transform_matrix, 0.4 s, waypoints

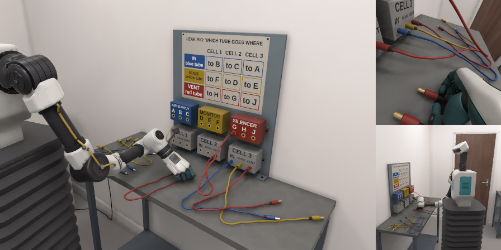R 421 -486 -4, 35 -15 -92, -38 -93 0, 10, tips 18 29 107, 17 65 108, 6 43 74, -10 40 66, -22 39 59. Base. Camera -539 -893 636, 86 36 -36, 39 -92 1
matrix: 0.855 -0.378 0.354 0.421 -0.349 -0.926 -0.146 -0.486 0.383 0.002 -0.924 -0.004; gripper: 0.010; thumb: 0.018 0.029 0.107; index: 0.017 0.065 0.108; middle: 0.006 0.043 0.074; ring: -0.010 0.040 0.066; little: -0.022 0.039 0.059
base: 0.000 0.000 0.000

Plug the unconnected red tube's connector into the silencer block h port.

matrix: 0.856 -0.379 0.352 0.421 -0.349 -0.926 -0.146 -0.486 0.382 0.002 -0.924 -0.005; gripper: 0.002; thumb: 0.018 0.034 0.107; index: 0.018 0.058 0.108; ring: -0.010 0.041 0.067; little: -0.021 0.039 0.059
